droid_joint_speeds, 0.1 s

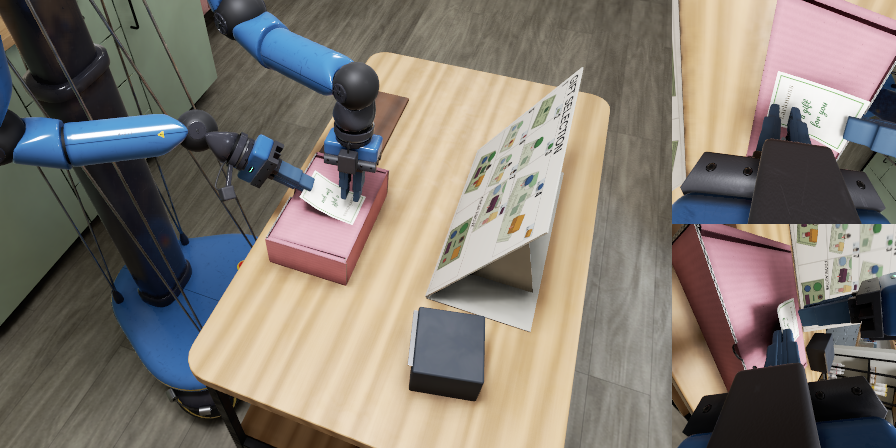R joints -38 -22 106 -40 -33 -35, 436 -42 115, 84 20 -51, 51 1 86, 0. L joints -26 22 76 6 -94 -58, 523 -28 114, 1 -12 -99, -100 -9 0, 13. Torso joints 845. Base. Camera 776 -691 880, -25 58 -77, 93 37 -2

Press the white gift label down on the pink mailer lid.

[-0.06, -0.02, -0.11, -0.19, 0.05, 0.23, 1.00, -0.20, 0.22, -0.51, -0.11, 0.21, 0.17, 0.86, 0.000, 0.000, 0.000, 0.00]
